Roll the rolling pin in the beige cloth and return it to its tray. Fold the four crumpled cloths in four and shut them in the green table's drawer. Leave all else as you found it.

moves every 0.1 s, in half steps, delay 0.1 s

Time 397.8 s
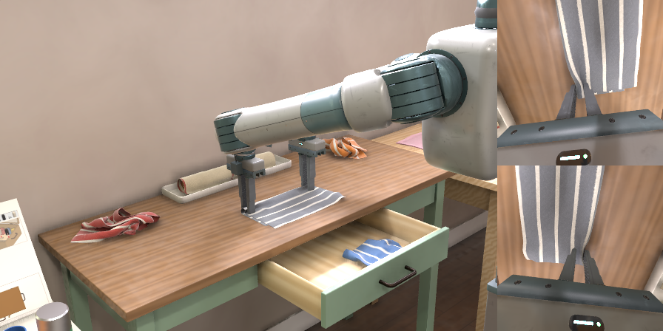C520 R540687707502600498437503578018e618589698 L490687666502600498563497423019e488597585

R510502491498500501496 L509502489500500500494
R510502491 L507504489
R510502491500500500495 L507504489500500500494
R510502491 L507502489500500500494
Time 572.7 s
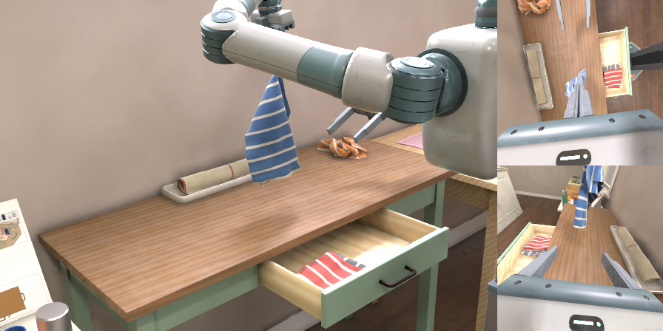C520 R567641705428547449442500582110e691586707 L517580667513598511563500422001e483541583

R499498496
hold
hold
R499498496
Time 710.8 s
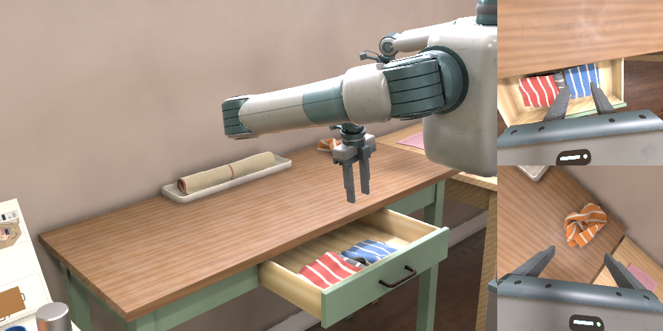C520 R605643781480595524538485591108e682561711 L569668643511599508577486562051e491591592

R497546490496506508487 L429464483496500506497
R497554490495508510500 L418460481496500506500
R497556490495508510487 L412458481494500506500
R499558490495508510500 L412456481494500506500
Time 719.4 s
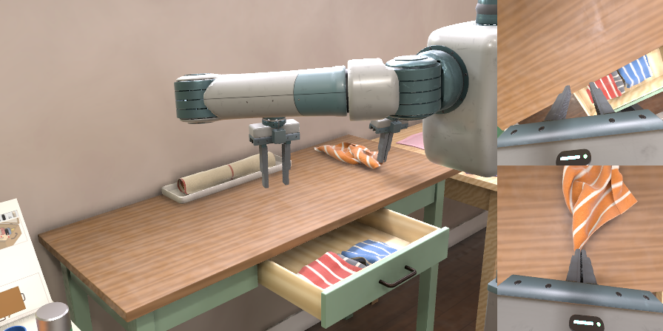C520 R607677738491598518591501541002e688573709 L509650628500600500596500529048e469569554

R459498419493528498500 L472504490500518500500
R455498420493526498500 L474504492500516500500e496492487
R453498421493526498500 L476502491500516500500e496492487
R449500422494526500500 L477502493501514502500
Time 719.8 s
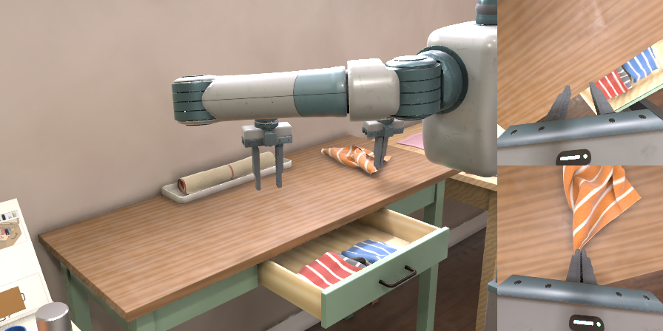C520 R601677725496599515597501525002e681573711 L504652627500600500598500519048e468569551

R447500423494526500500 L477504493501514502500
R447502423496526499500 L477504493501516502500
R445502421496526499500e427514501 L479504494500516500500
R445502423496526499500 L481504494500516500500
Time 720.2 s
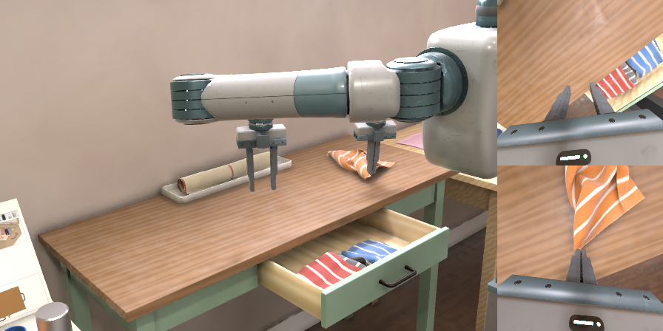C520 R592677713498599512599501511002e672576711 L500652626500600500599500511048e468568549

R444500426494526500500 L483502493500516500500
R446502425494524500500 L483504493502514499500
R446502425494522500500 L485504494502514499500
R445502428494520502500 L486504496505516496500
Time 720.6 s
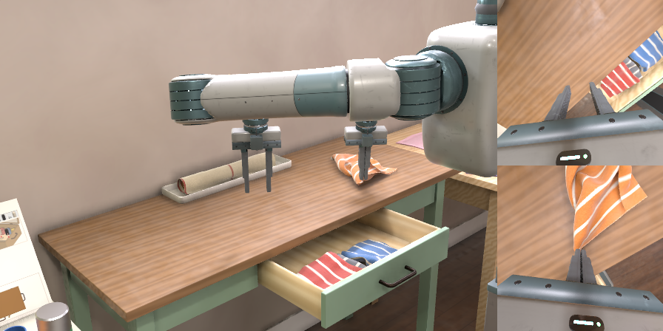C520 R583677701500600510600500496002e661578711 L497653625500600500600500502048e467568547

R441502429494516502500e427514490 L489502497506516494500
R440504431494514502500e424516487 L489502497506516494500
R438504434494510502500 L489502497508516493500
R437506436494510502500 L489504497508516493500
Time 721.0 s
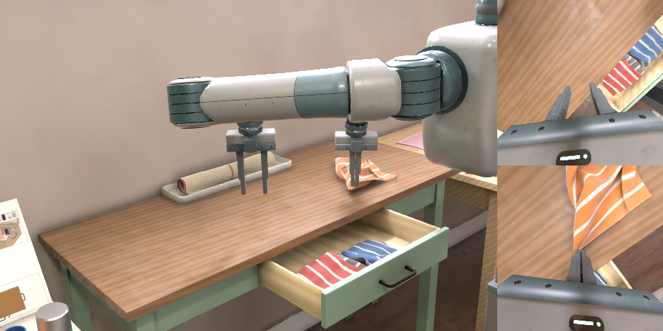C520 R574678689500600507599500486002e650581709 L495654625503600503600497493048e467569543

R435506437494510502500 L491504499508516493500
R431506438494510502500 L494502500508516493500
R429506439496512501500 L493502498508516493500
R429508439496512501500e421520471 L496504499508516493500
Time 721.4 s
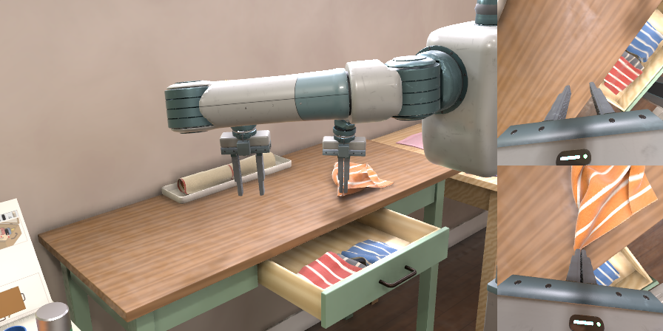C520 R563679679500600503598500481002e638585706 L493655625507600507599494484048e467570539

R431508443496512501500e422518469 L495504497508516493500
R440506450496508501500e436514472 L497502499506514494500
R454504462496506501500e450514476 L499500498504510494500
R474502477e470510485 L502498499503506497500
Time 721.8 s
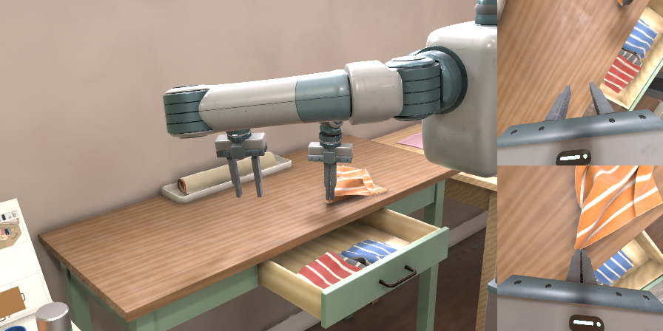C520 R552681670500600501597500475002e626588702 L492656624512599510596491475048e466571536

R488502489
hold
hold
hold
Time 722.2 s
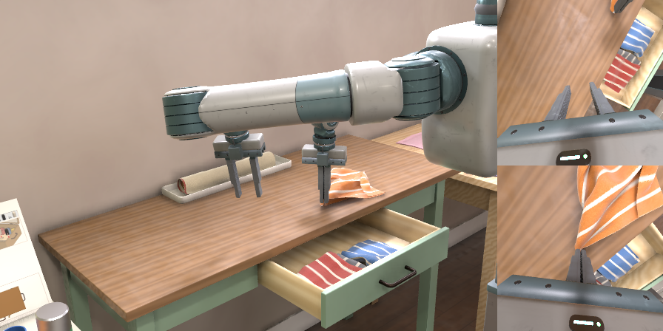C520 R548681667500600500596500473002e623589700 L492656624514598511596490472048e466571535

hold
hold
R504498501 L504498501
R507500502 L505498503
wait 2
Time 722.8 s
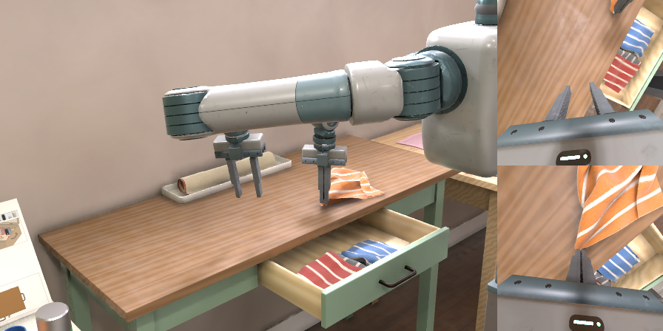C520 R548682667500600500596500473002e623589700 L492656625514598511596490472048e466571535

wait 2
R499506498500502500500
R499512496
R497514497
R499512496501502502516
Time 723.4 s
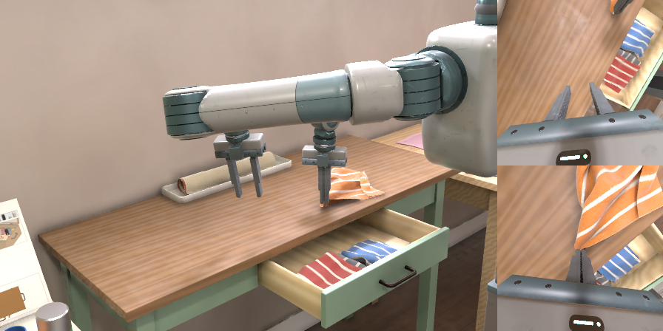C520 R548683667500600500596500473002e623590699 L492656625514598511596490472048e466571535

R499506496
R499502496498502501528
hold
R499494498500500500505
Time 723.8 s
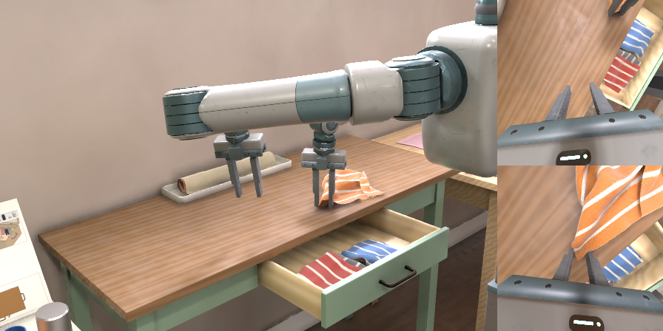C520 R548684667500600500596500472035e622591699 L492656625514598511596490472048e466571535

R499478498500496500500
R499458496501494502505
R499436496500492500500
R501426497500490500505e497452511 L504498501
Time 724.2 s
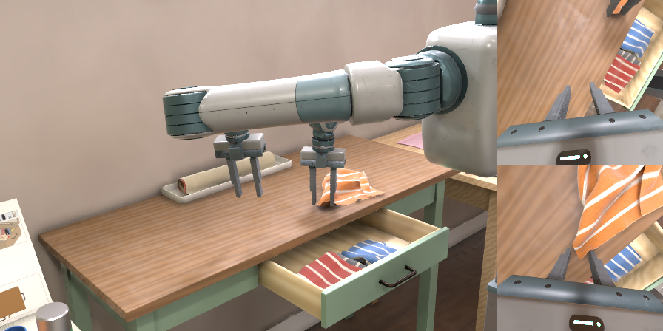C520 R547682666500600500596500473045e622590699 L492656625514598511596490472048e466571535

R508426506500482500500 L509498503498494501500
R517434513500476500505 L515500508497490503500
R532442527500470500500 L527504518495484504500
R546448538500468500505 L538508527493482504500
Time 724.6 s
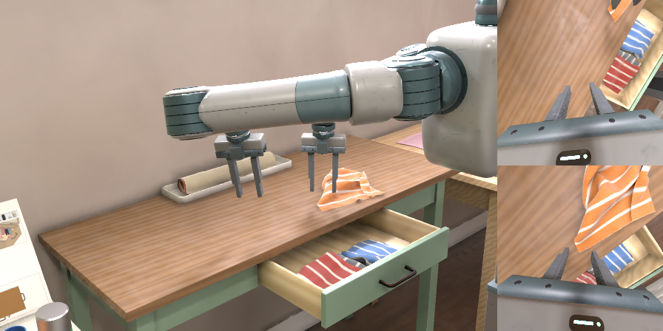C520 R547671667500600500598500482055e623582701 L492656625513599511596490475048e466572536

R561450552500466500500 L552510536493482504500
R572454559500466500505 L561512543495482504500
R577458567500466500500 L567514550495482504500
R577464569500466500505e587466526 L569514551495482504503e520508588
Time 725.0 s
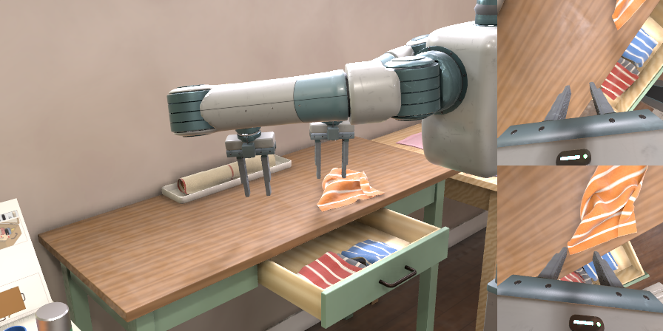C520 R555663674499600500600501500065e633576706 L499658630510599508598491484048e468573545

R575474568500466500500 L570512553495482504500
R572480567499468498506 L570512553495482504505
R566490560499468498500 L567512552495480504500
R561494558499468498506 L566510552495478504504
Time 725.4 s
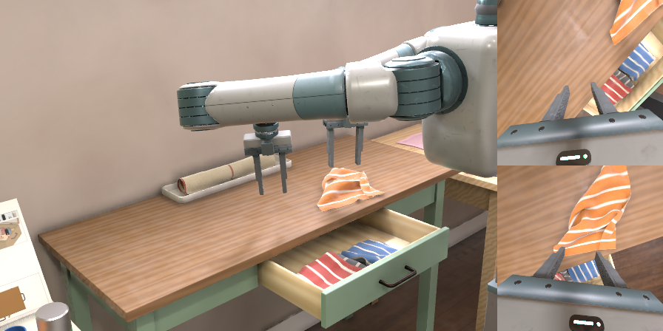C520 R567658685499600500598501519076e647571710 L510660639507600506600493495054e471574559

R556496555500468500500 L564508553495476504500
R554498556500470500506 L564508555495474504504
R553498554500470500500e554490503 L567508556495474504500
R553498554502470499506 L568508560497474503504
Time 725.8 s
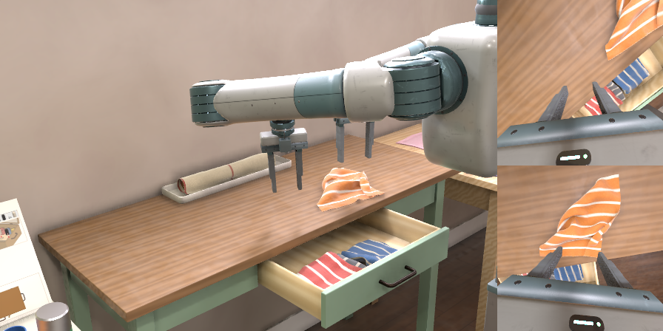C520 R576657695500600499593501536088e658570712 L520662648505600504600495508062e476577573

R552498555502470499500 L571508561497476505500
R551498553502470499506 L571508561497476505504e558508588
R549498553500468500500 L572508565497476505500
R547498552500470500500 L569506562497476503500
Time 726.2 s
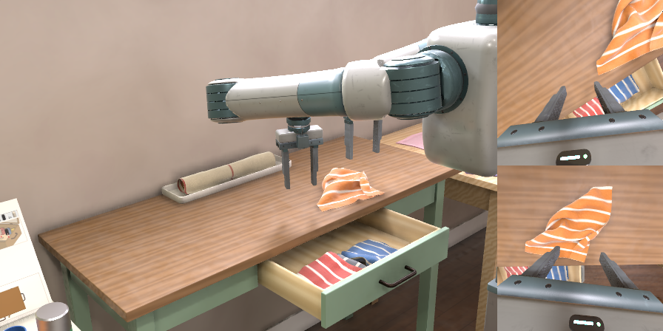C520 R585657704500600500586500551100e667569712 L531664658502600502598498522070e484579587

R533498537500478500500 L550504545
L528502522498490501500
hold
hold
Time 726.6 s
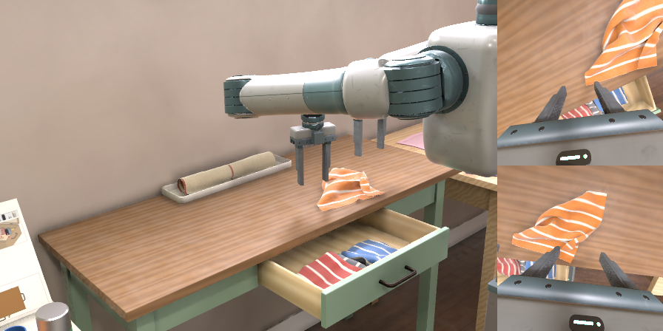C520 R591658712500600499578501562100e673568712 L540665667500600500595500532070e493580598

L499498496
hold
hold
hold
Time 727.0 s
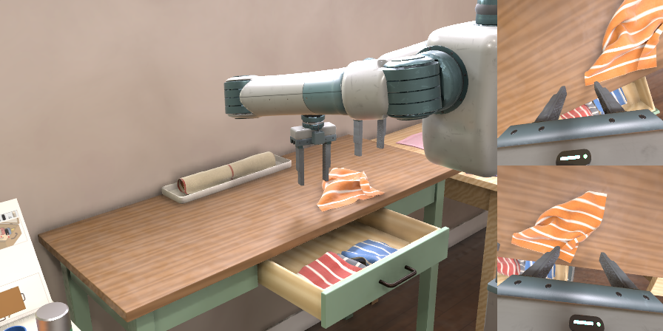C520 R591657711500600499578500563100e673568712 L540665667500600500594500533070e493580598

R499498496
hold
hold
R498498494500492500500
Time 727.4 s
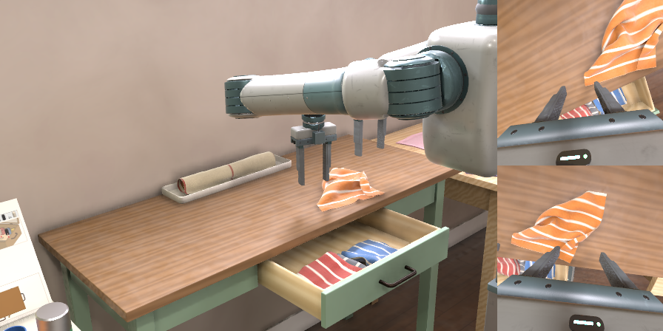C520 R591658711500600499578501563100e673568712 L540665667500600500594500533070e493580598

R500498494500484500494 L501498497500500500497
R501500491500470500500
R501502489500460500492e492498501 L503500497500498500500
R502504487500452500500e492498501
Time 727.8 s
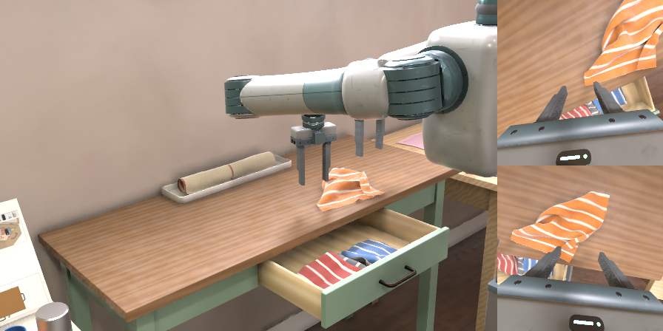C520 R591658711500600499573501568094e673568712 L540665667500600500594500533067e493580598

R499504485502450499496e490494501 L503500497503496501500
R501504485502450499500 L503500497
R500502487503450501496 L505500496502496499496
R500502487500450500500 L503500497500496500500
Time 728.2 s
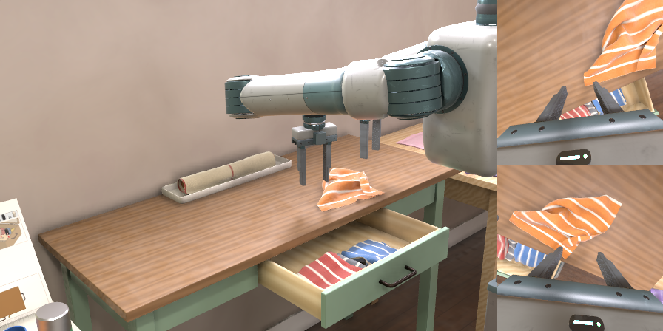C520 R591659709500600500552500585086e673568712 L541665667500600500594500534067e493580598

R500504487500450500496 L505500496
R501506485500450500500 L506502498
R501506485500450500496 L506502498500498500497
R501506485500450500500 L505502496500496500500
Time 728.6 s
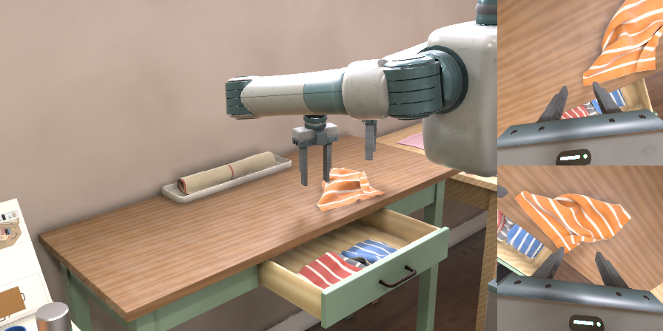C520 R591660708500600500527500596078e672568712 L542665667500600500593500536063e494580598

R499506485500450500496 L505502496
R499506485500450500500 L505502496
R499506485500450500496e492500501 L506502498502498499497
R501506485500450500500e492498501 L506502498502496499500
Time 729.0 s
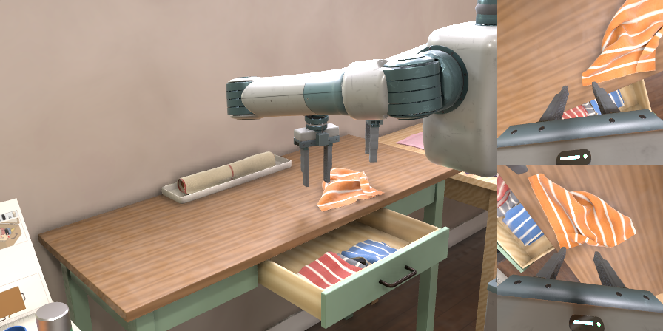C520 R591661706500600500499500600070e672569712 L542666667500600500593500537060e494581599

R501506483501450502496e492496501 L506502498
R499506484501450502500e492498501 L506502498500496500500
R499506484500450500497e492504501 L508502498
R499506485502448499500e492504501 L508502498500496500500
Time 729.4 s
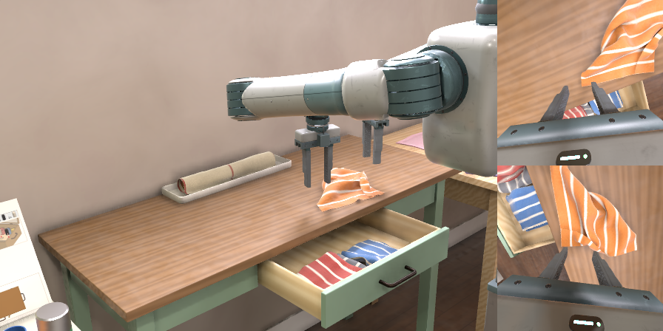C520 R591662703500600500471500596062e672568712 L543667667500600500592500539057e494582599

R499506485502448499500e492504501 L508502498500496500497
R501506483500450500500 L505502496
R499506484500450500496 L506502498
R501508483500450500500 L508504498500498500500
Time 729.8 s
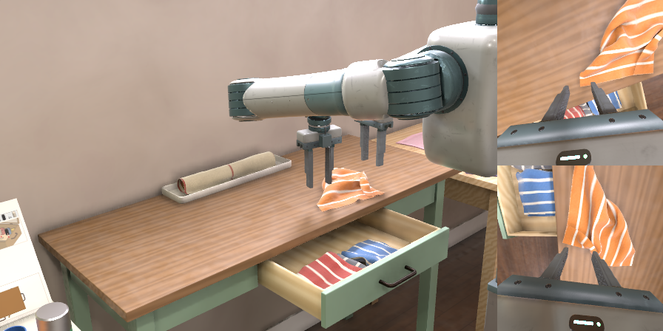C520 R591664702500600500445500583059e671568712 L544667667500600500591500541054e495582600

R501508483500450500500 L508504498
R501510483500450500500 L508506498500496500500
R501510483500450500497 L508506498500496500497
R500510481500450500500 L510506499
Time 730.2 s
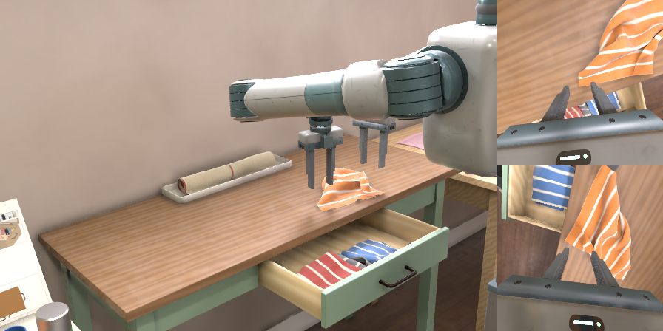C520 R591665699500600500424500565055e670569712 L546668667500600500591500542054e496583600

R500510481500450500500e485498501 L510504499502496499500
R500510481500450500500 L510504499
R499510484500450500496 L510506499501496502500
R498510482500450500500 L510506499
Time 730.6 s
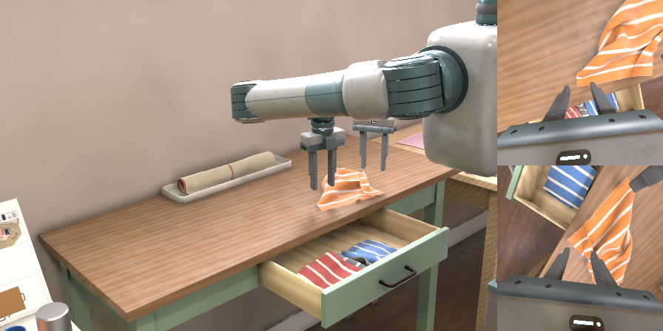C520 R591667697500600500409500541052e669569712 L547669667500600500590500544051e497584601

R500510481500450500500 L510506499500496500497
R500510481500450500500 L510506499
R500510481501450502496 L510506499
R498512482501450502500 L510508499500498500500
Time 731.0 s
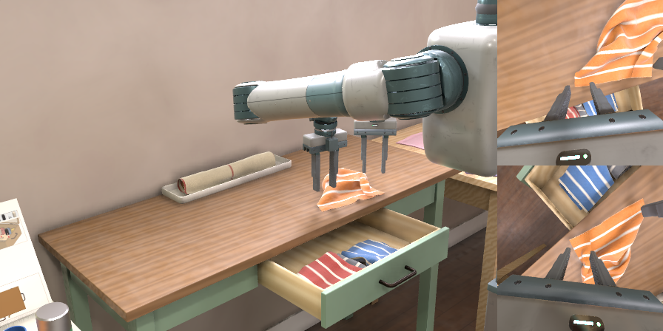C520 R591669694500600500401500514048e668570712 L549671668500600500589500546048e498585602

R500512481500450500500 L511508501500496500500
R500512481500450500500 L513508500
R500512481500450500500 L513508500500496500500
R499510484500458500500e485498501 L510506499
